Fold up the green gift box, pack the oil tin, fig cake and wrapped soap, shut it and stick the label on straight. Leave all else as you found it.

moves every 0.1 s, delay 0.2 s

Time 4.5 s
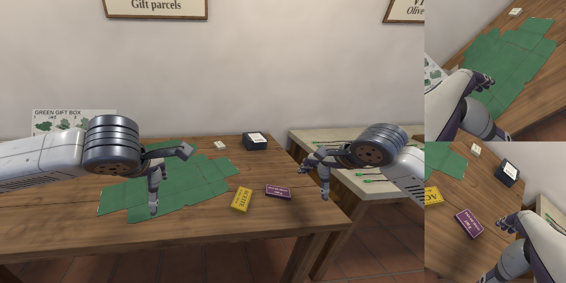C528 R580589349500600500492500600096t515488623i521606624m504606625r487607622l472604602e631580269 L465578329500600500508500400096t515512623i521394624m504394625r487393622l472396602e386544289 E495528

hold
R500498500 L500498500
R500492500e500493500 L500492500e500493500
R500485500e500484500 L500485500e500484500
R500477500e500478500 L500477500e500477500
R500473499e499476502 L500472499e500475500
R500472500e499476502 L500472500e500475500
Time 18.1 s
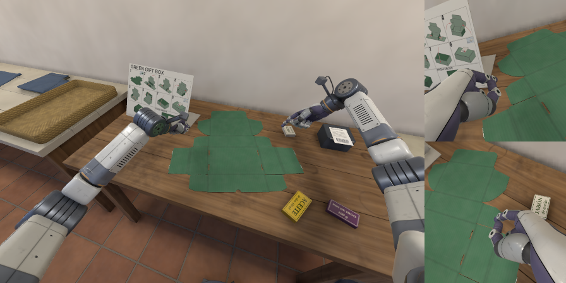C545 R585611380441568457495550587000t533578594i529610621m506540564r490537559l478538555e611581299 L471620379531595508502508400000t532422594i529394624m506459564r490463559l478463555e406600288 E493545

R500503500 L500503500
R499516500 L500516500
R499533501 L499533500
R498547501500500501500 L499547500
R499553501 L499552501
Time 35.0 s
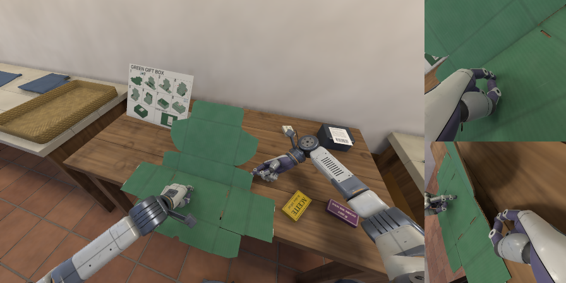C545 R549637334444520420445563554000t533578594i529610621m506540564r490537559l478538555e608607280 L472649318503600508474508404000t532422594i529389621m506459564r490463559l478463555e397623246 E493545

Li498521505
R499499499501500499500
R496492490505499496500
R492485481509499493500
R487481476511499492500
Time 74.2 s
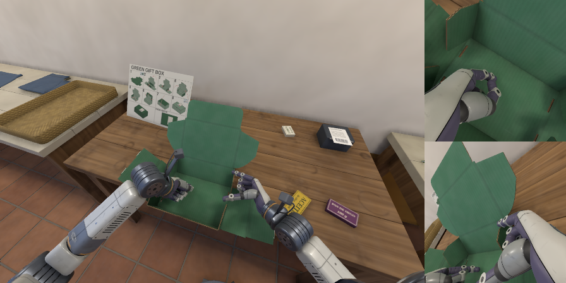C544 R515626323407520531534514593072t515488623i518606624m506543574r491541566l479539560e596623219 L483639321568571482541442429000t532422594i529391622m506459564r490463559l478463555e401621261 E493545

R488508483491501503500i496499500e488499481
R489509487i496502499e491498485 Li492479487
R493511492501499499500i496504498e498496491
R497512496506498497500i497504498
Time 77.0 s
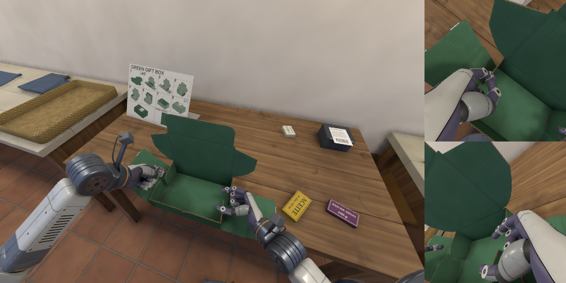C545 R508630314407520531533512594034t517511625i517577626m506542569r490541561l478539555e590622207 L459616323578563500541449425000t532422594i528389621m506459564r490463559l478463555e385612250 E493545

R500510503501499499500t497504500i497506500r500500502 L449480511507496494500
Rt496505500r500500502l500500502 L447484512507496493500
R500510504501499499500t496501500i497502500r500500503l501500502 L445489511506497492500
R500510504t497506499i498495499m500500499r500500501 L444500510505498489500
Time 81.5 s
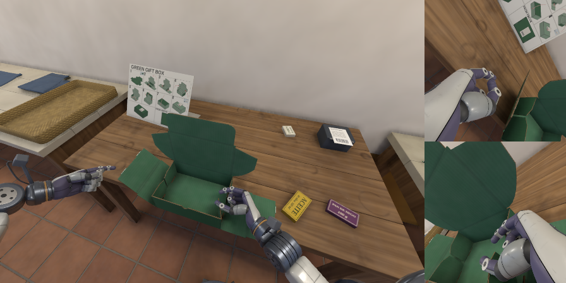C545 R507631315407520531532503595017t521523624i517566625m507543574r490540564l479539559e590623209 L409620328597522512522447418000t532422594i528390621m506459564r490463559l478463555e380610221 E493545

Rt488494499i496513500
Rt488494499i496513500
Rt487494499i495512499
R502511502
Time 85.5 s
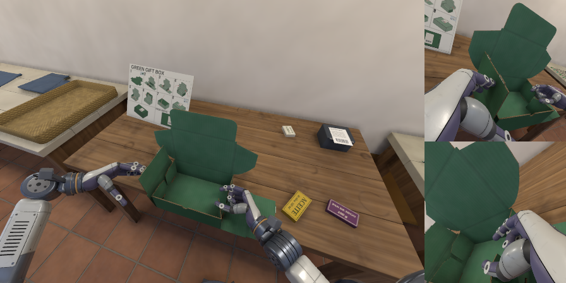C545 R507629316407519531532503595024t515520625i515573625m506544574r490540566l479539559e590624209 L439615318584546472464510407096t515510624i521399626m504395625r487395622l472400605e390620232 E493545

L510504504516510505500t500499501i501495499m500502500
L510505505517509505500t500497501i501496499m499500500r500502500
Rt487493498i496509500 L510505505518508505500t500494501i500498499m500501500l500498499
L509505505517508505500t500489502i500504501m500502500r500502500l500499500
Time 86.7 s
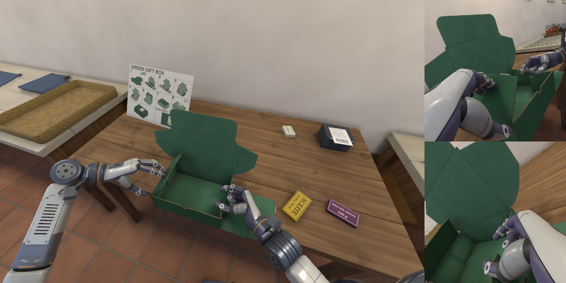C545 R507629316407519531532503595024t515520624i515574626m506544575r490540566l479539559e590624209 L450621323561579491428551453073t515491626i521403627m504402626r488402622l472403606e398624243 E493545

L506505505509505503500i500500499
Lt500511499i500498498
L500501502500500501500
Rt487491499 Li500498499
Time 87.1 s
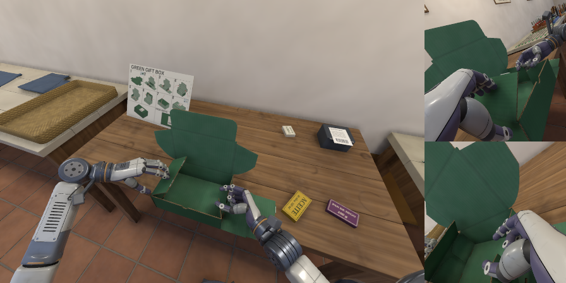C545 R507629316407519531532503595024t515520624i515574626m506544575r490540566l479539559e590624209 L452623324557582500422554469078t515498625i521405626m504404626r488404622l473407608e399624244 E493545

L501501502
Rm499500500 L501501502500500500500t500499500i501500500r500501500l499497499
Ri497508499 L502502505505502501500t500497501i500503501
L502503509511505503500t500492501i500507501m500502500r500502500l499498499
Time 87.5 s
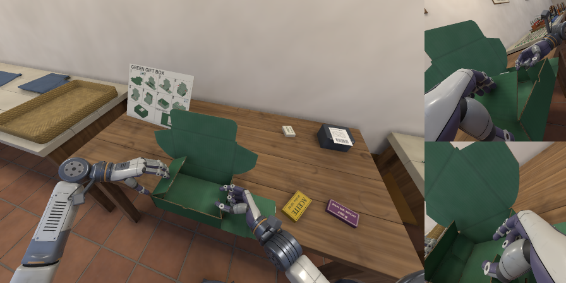C545 R507629316407519531532503595025t515519624i515574626m506544575r490540566l479539559e590624209 L452623324557582500422554469083t515502625i521403625m504404626r488404622l473407608e399624245 E493545

L503504512516508505500t500489501i500509501m500503500r500501500
Rt488493499 L503505512517509506500t500490501i500509501m500503500r500502500l500501500
L504504511518509506500t500494500m500503500r500501500
Ri496509500m501499499 L504504509518508506500t500496499i500505500m500503499r500502500l500501501
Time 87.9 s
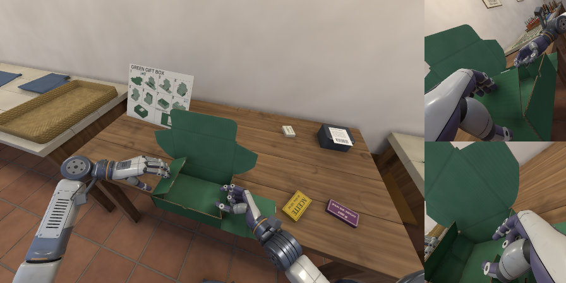C545 R507629316407519531532503595025t515519624i516573625m505544575r490540566l479539559e590624209 L452623327555583508419555481073t515495626i521408625m504406626r488405622l472405607e400624247 E493545

L504504508517508505500m500502500
Ri495509500 L504504507517508505500t500509499i500496500m500499500r500502500l500501501
L504505506517508505500t500510499i500495500m500499500
Rt489493499 L505505504518508506500t500506499i500497499m500501500r500502500l500502501
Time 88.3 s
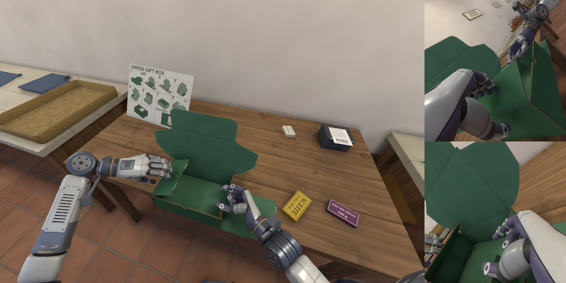C545 R507629316407519531532503595025t515519625i515575625m506543574r490540566l479539559e590624210 L454625331550583524414551506062t515488625i521413626m504410625r488407622l472406607e401624250 E493545

L506505503516507506500i500499499
Rm500501500 L506505503513506506500t500499500m500502500r500502500l500502501
Ri496507499 L506505504508504506500t500496500i501502500r500503500l500503501
Rt489494499m500501501 L506504504505502507500t500491500i501505501m500503500r500506500l500504501
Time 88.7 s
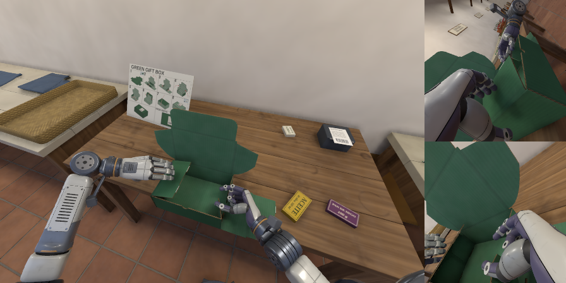C545 R507629316407519531532503595025t515519625i515575626m506543574r490540566l479539559e590624209 L455626333548579538412540526071t515496624i520410625m504410625r488409622l472408608e401624250 E493545

L507505505503500508500t500487500i500508501m500504500l500504500
L506505505502499508500t500487499i500509500m500505499r500505500l500505500
Rt490494499 L506506506503499510500t500491500i500509500m500505500l500503500
L506506507504500513500t500492499i500510500m500506500r500505500l500504500
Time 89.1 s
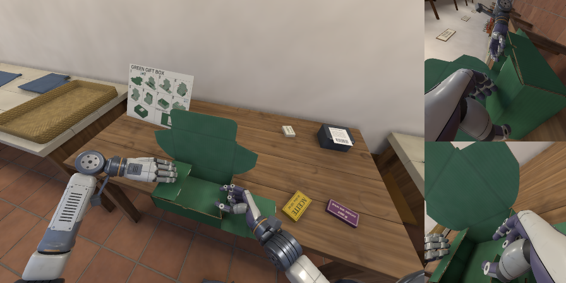C545 R507629316407519531532503595025t515519625i515574625m506544574r490540566l479539559e590624210 L457627333543580542410532531060t515488624i521412626m504413625r488414622l472412609e401624251 E493545

L507508507504500516500t500494499i500509500m500506500e501497510
L507508507505500517500t500504500i500502500m500502500r500502500
L506510508505500515500t500501500i500501500r500505500l500505500
L505512509504500513500t500495500i500502500m500501500l500504500
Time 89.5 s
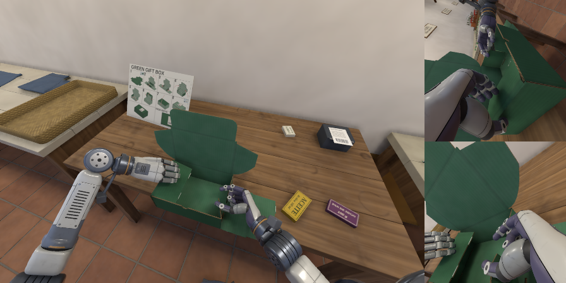C545 R507629316407520531532503595025t515519624i515574625m506544574r490540566l479539559e590624210 L459629335529584546406515532043t516478624i521420626m504420625r488419622l472418609e401623254 E493545

Ri495508500 L504513510503500511500t500487498i500506499m500502499
Rm499500501 L503513510503500509500t500494500i500503500m500501500l500501500
L502513509502500507500t500494499i500505499m500502500r500502500l500502500
L501513509501500505500t500493499r500502500l500503500
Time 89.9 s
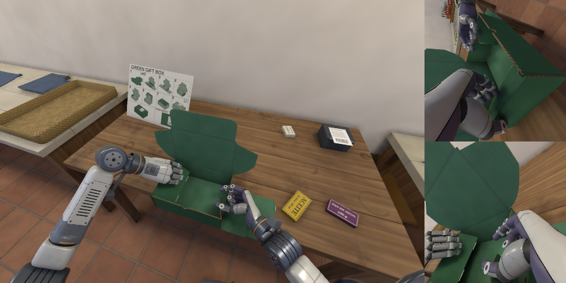C545 R507630316407520531532503595025t515519624i515575626m506544574r490540566l479539559e590624210 L460633338512584552405494532040t516477624i520422625m504422625r488424622l472422609e402621258 E493545

Ri496506499 L500513509500500500500t500492499i500505500m500503500r500503500
Rt490493499 L499513508498500495500t500491498i500505500m500503500l500502500
Rm500500499 L498515507497500491500t500491498i500505500m500503500r500502500l500502500
L498517506497500491500t501490498i500506500m500503500r500503500l500503500
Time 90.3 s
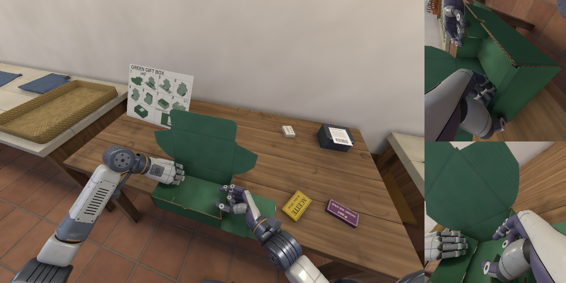C545 R507630316407519531532503595025t515519624i515575626m506544575r490540566l479539559e589624210 L459637341508584554406488532035t516474624i520425625m504423625r488426622l472425609e402621259 E493545

L500514504498500493500t501491498i500506499m500503499
L501508502t501492498m500503499r500503500l500502500
Lt502491498i501504499m500503500l500502500
Ri495509500 L502503501
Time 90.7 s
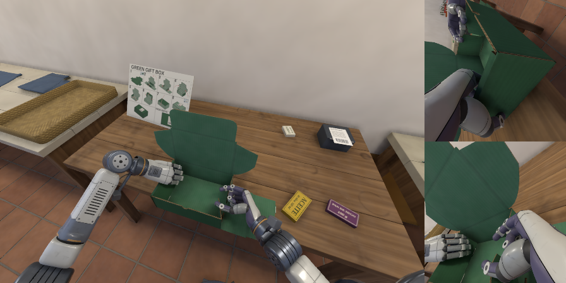C545 R507630316407520531532503595024t516519624i515573625m506544574r490540566l479539559e590624209 L459642342517584551405500532024t515469623i520431625m504428624r488430622l472428609e403623257 E493545

Rm501500500 L502503501499500500500r500501500l501502500
Lt502491498i500503500m500501500r500502500
Lm500501500l500502500
Ri496508499 Li500503500
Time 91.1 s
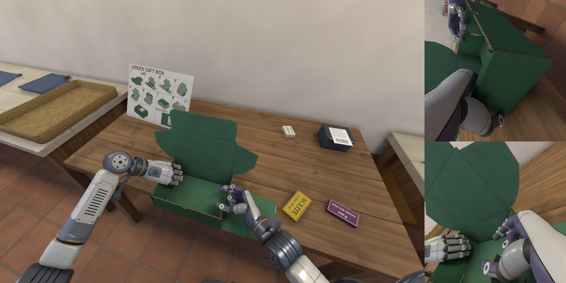C545 R507630316407520531532503595025t516519624i515574626m506544574r490540566l479539559e590624210 L459642343517584551405500532021t515468623i521432624m504430625r488431622l472429609e403623257 E493545

Lt503489497i500504499m500502499r500501500
L501501501501500499500t504480494i500509498m500504499
Rm499500501 L499499501504500498500t504479493m500504499
L499498501506500497500t504478492i499509497m500504499r500502500l500502500
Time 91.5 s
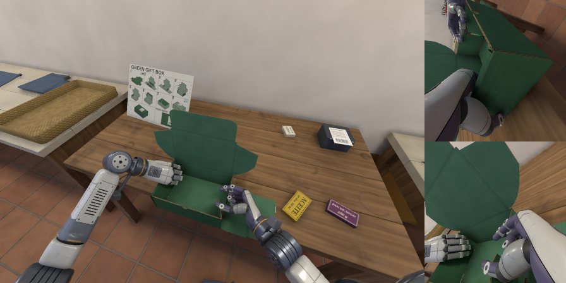C545 R507630316407520531532503595024t516519624i515573625m507544574r490540566l479539559e590624209 L459642343517584551405499532020t515467623i521434624m504431624r488433622l472431609e403623257 E493545

L500497500507501496500t504479491i499509497m500504499r500503500l500503500
Rt489494499 L501497500506501497500i499509497m500504499l501503500
Ri496510499 L501498500504501498500t503480492i500508498m500504500r500502500l501503500
Rt489495499 Lt502479491i500510497m500503500r499502500
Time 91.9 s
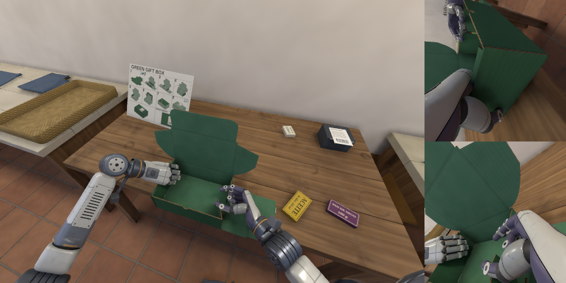C545 R507629316407520531532503595025t516518624i515573625m506543575r490540566l479539559e590623209 L457641343519579558405500532006t516460621i520440623m504437623r488436622l472433609e402624253 E493545

Ri496510500 Lt502477489i500511496m500504499r499502500l500502500
Ri496511500 Lt502476488i499513495m500505498r500503500l500503500
Lt502475488i499514495m500506498
Rm500500499 Lt502474487i499515495
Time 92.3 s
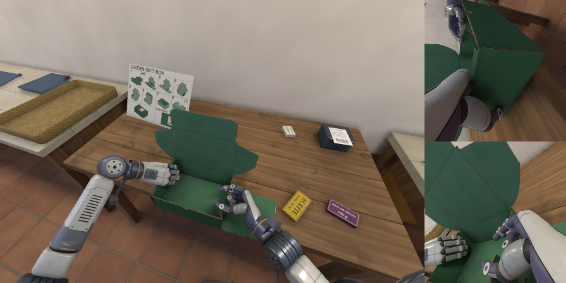C545 R507629316407520531532503595025t516518624i515574625m506544575r490540566l479539559e590623209 L457641343519578559405499532004t517459622i521440624m504439623r487438622l473436609e402624252 E493545

Rt489495499 Lt503473486m500506498r500505498l500501500
Rt489496499 Lt503471485i500516494m501507498l500501500
Lt503470484i500517493m501508497
Lt503469483i499517493l500501500
L501500501t503468482i498518493m500508496
Rm501499500 Lt502470484i499516494
Rt489497500 L501502501t501477489i501512496m500506497r501503499
L501505501t500483493i501508497m500504498
L501509501t499488495i500506498m500503499r501502499
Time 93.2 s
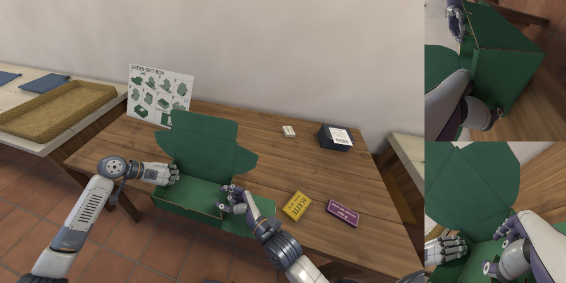C545 R507630316407520531532503595025t516519624i515574625m506543574r490540566l479539559e590623209 L457641343520578559405500532003t517459623i520441624m504440623r487440621l472439609e402624252 E493545

Rt489497499 L501511501t499490497i499504499m500502500r500501500
Rm499500500 L501515501t499492497i499503499m500501499
L501519501t499493498i500502499m500501499r499500500
Ri496508500 L501522502t501492497m500499500r500501500
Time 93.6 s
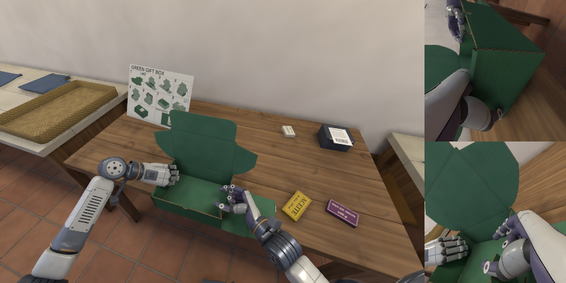C544 R507630316407520531532503595024t516520625i515575626m507543574r490540566l479539559e590624210 L457642343520578560405500532005t515460623i521441624m504440624r488440621l473440609e402624252 E493545

L500524502t502493498m500499501
Rt489494498i496507499m500501499 Lt502493498i500501500
L500523503502501499500m500499501
Ri496506499
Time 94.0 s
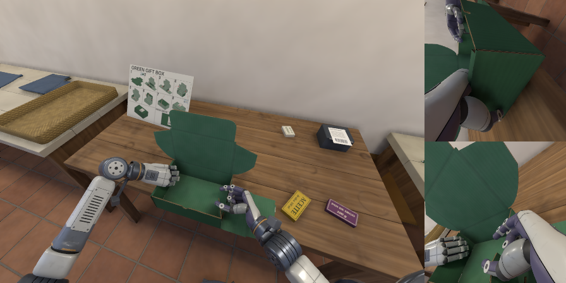C544 R507630316407519531532503595024t516521625i515576626m506543575r490540566l479539559e589624211 L457643344519579558405500531006t514462623i521441624m504440624r487440621l473440609e402624253 E493545

Rt488492499 Lt503493498
R500513503i496506500m500500501 Lt503494498i500501500
Rt488491500 Lt502495499
Li500499500m500499500
Ri496505499 L499523503t502496499
L499525503
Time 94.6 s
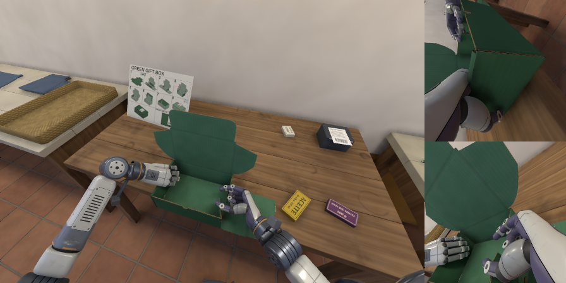C544 R507630316407519531532503595024t516521624i515576626m506544574r490540566l479539559e589624211 L457643343519580557405500531008t513463624i521441624m504439624r488441622l473440609e402624254 E493545

L499524503
L498523503t502496499
hold
Rm499500501
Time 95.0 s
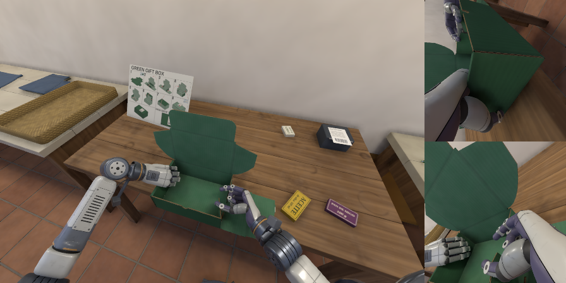C544 R507630316407519531532503595024t516520624i515574625m506544574r490540566l479539559e589624211 L457644343518580557405500531010t513464624i521440624m504438624r488441621l473440609e402624253 E493545

Rt488492499
hold
R499502504499500500500i496506500m500500501 L499503504499500500500
hold
R499503504 Lt502496499
hold
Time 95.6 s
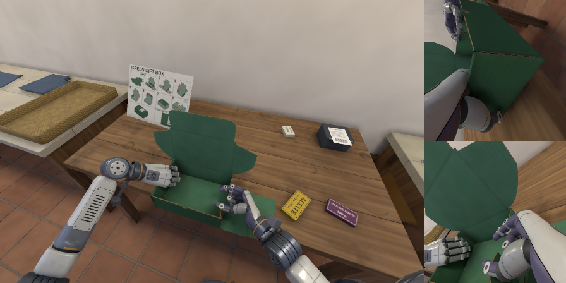C544 R507629316407520531532503595024t515519624i515575625m506543574r490540566l479539559e589624210 L457644343516582555405499530010t513464624i521440624m504438624r488441621l473440609e401624254 E493545

Rt493497499i499504499
Rt498500500i500499500
R501507500t502507499i502493499m500500498r500501499 L499506500503501498500
R502511499t503512499i502489499m500500497r500500497l501500497 L499516499506502498500
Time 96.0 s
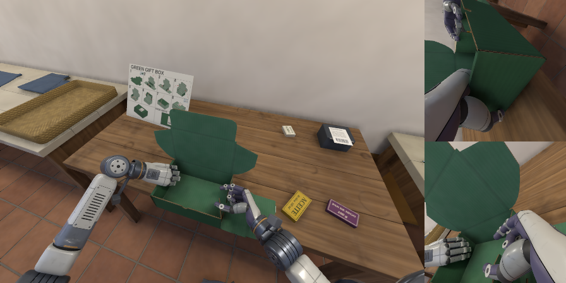C545 R507629316407519531532504595028t512516624i514576625m506543575r490540566l479539559e589624209 L457644343517582555405500530009t515463624i521440624m504438624r488441622l473440609e402623253 E493545

R503513498499500498500t502509499i501492499m500500497 L498525498508502497500
R502512499i500497500m500500497r500500497 L497526498507502498500
Rt496501500i499503500m500500497r500500497l500500498
Rt495497500i499505500m500500497r500501498l500501498
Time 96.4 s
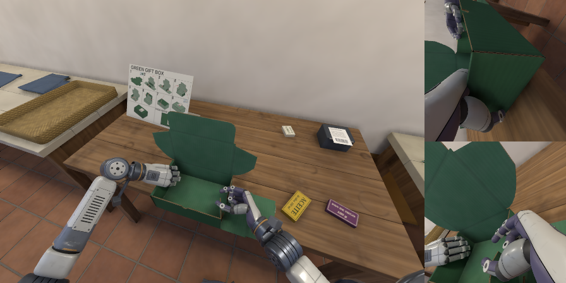C544 R507630315407519531532504595016t519524624i516566624m506543572r490540563l479539557e589623209 L457644343519579559405500531011t516465624i521440624m504438624r488441622l473440609e401624252 E493545

Ri499506501m500501498l500501499
Rt494496500r499501500l500500501 L496525501
Ri499506501m500500501r499500502
R498502504499500500500m500500502l500500502 L498503504499500500500t502495499
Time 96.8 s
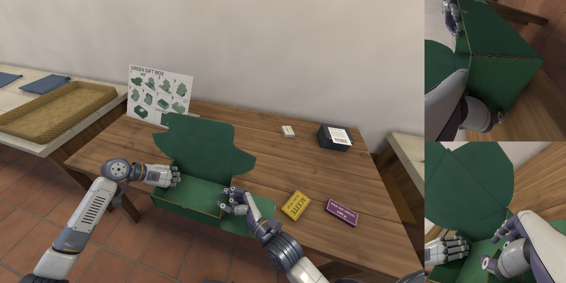C544 R508631315407520531532503595015t521525623i517567625m506544569r491541561l479540555e589623209 L457644343517580558404498530011t514465624i521440624m504438624r488441622l473440609e401624253 E493545

Rm500500502r500500502
Rm500500502 L499503505504501497500
L500503500
hold
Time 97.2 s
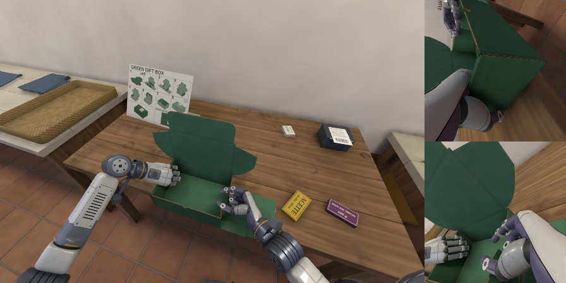C545 R508630315407520531533504594017t520524624i516568625m506544570r490540563l478540557e590623208 L457644343514583554404497529009t515463624i521440624m504438624r488441622l473440609e402623254 E493545

hold
Ri499503500l501499501
Rm500500501r500500501 L499504499
hold
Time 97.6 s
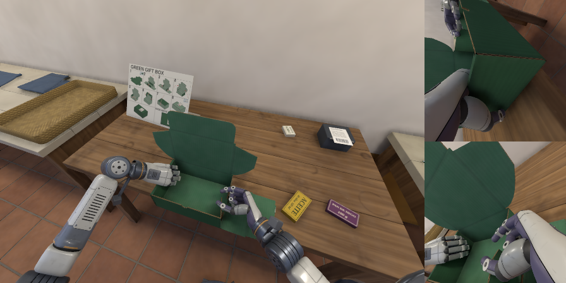C545 R508630315407520531533504594018t519524624i516569625m506544571r490541563l478540557e590623208 L457644343516581556404498529010t516464624i521440624m504438624r488441622l473440609e402623253 E493545

R495504502t496497501
R490502504i499504501
R489497504
R493490503
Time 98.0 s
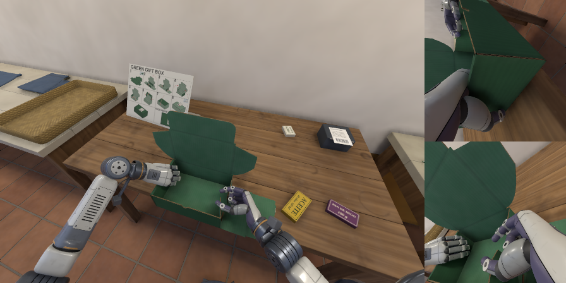C545 R506630315407520531533504594020t519522624i516571625m506544572r490541564l479539558e588624209 L457644343516581557404498529010t516464624i521440624m504438624r488441622l473440609e402624253 E493545

R500485501i500501500m500500501r500500501
R506484499t499498500i500501500l500500501
R514489496t500496500i500503500m500500502r500500502 L499501500502501499500t499498499i500499500l500499500
R520494495499500500500t500497500l500500501 L499497501502502498500t499503500i500497501m500498501r500497500l500496500
